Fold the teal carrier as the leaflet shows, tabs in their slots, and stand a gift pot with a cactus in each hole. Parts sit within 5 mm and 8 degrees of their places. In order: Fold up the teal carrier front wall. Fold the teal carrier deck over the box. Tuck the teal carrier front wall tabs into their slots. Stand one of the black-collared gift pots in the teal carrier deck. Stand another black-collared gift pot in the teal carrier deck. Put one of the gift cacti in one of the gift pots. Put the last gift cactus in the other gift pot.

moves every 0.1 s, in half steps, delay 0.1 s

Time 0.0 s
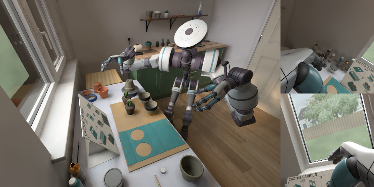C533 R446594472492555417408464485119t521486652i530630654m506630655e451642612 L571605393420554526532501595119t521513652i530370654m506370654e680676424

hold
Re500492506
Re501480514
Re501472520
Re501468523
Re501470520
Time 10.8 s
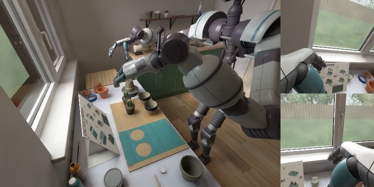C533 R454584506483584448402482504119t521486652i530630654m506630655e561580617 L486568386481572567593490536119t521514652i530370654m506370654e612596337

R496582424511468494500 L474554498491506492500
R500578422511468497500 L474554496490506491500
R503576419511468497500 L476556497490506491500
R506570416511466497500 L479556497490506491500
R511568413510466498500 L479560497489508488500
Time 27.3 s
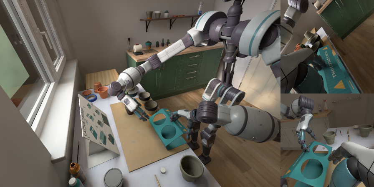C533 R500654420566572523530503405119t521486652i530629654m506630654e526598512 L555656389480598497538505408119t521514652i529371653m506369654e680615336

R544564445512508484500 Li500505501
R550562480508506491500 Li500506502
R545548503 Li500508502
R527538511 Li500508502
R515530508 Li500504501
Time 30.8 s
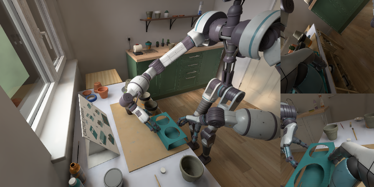C533 R518670416566572522526506404119t521486652i530631653m506630655e532609520 L571678399468594488539501408119t521514652i530371654m506369655e701616343

R500504500 L488494492m498502500
R500504500 L491492492
Ri499497501 L490492493m497503500
L490492493
Rm501500499 L490494493m497503501
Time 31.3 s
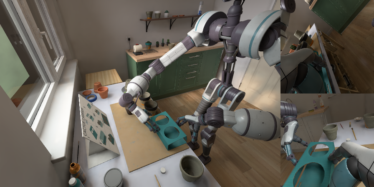C533 R517670416566572522526506404119t521486652i530630653m506631655e532609519 L568676397468594488539501408119t521514652i530371654m506369654e698616342

L493502496m498503501
L497510497m498504501
Rm501499500 L500516497e505512512
Ri500497501 L500518497
L500518500m498503500
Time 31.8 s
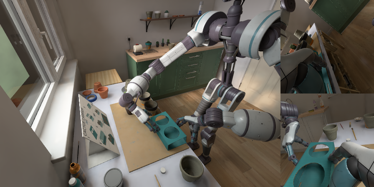C533 R517670416566572522526506404119t521486652i530630653m506631654e532609519 L568679397468594488539502408119t521514652i530371654m506370655e698617343

R504502501i500497501 L499514499
R506502503m500499501 L497510497
R506504503 L494506497
R506504503 L494504497m498501500
Ri499498500 L493504496
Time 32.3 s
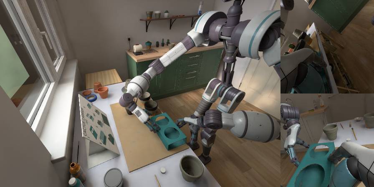C533 R517670416565572522526506404119t521486652i530629654m505631654e532609520 L567681397468594488539501408119t521514652i530371654m506371654e698618344

L491504495
Ri499499500 L491504495m498500501
Rm502499501 L491504495
L488504495m498499501
Ri499497501 L490504496
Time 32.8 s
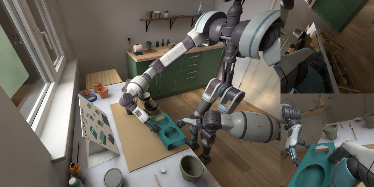C533 R518670416565572522526506404119t521486652i530629654m505631655e532609520 L566682396468594488539502408119t521514652i530371654m506371655e696619344

Ri499496501 L491504495m497499500
Ri499495501
Ri499494501m503499500
Ri499494501m503499500 Lm497499500
Ri498492502
Ri498489503
